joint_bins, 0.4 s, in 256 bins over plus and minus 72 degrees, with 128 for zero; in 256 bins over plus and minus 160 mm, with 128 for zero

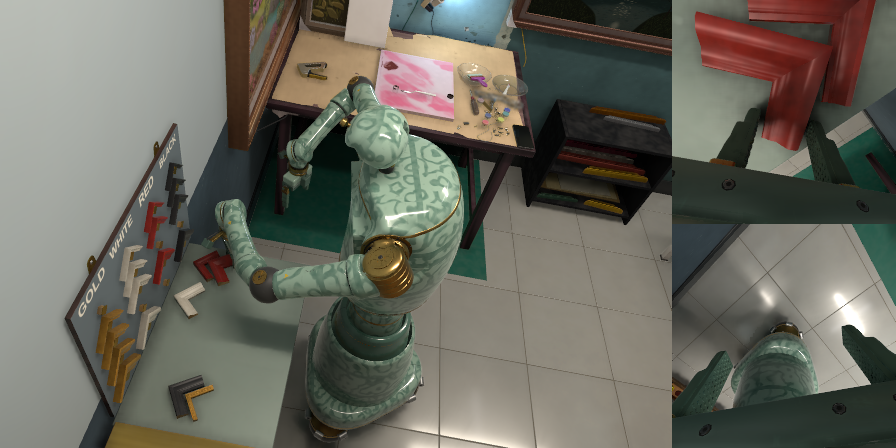R joints 29 83 -59 126 79 -74 103, 300 -377 -8, 0 1 -100, -56 -83 -1, 110. L joints 71 -1 -83 69 94 -104 -50, 482 -55 14, -1 -1 -100, 47 -88 0, 47. Torso joints 280. Base. Camera 322 1000 1389, -9 -67 -74, -99 0 12

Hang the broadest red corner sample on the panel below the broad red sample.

128 128 128 128 128 128 128 255 128 128 128 128 128 128 128 58 128 128 128 128
